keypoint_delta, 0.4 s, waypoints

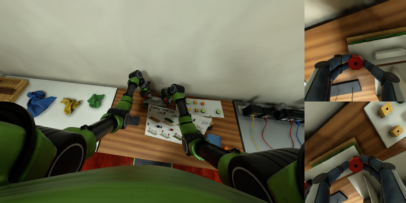R 109 849 464, 1 100 -1, 79 -1 -61, 24, tips 0 -21 145, 12 19 146, -12 22 146. L -57 849 504, -1 100 0, 87 1 -50, 26, tips 0 24 145, 12 -19 146, -12 -19 146. Base. Camera 956, 0 88 47, 100 0 0

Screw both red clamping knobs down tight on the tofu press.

R499499500523499503476500502t500522491i500483493m500481493 L500499501477500494525500501t500481493i500515495m500517494 B500500500
